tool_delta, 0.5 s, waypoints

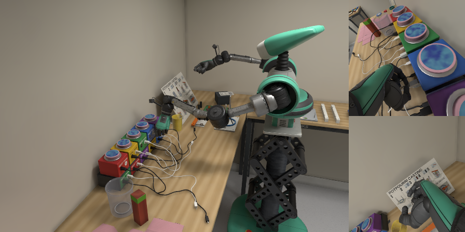R 130 533 1803, -72 47 -50, -49 16 86, 16, tips 17 25 107, 17 69 108, 7 44 74, -10 40 66, -21 39 60. L -122 789 1398, -15 94 30, 28 -25 93, 0, tips 15 -39 107, 19 -54 109, 7 -45 63, -10 -43 56, -22 -42 50. Base. Camera 895, -2 43 90, 100 4 0

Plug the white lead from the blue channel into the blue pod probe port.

R500502501500500500501t500500500i500500500m500500500r500500500l500500500 L513503503500500500500t504485491i503514490m500501501r500501500l500500500 B500500500
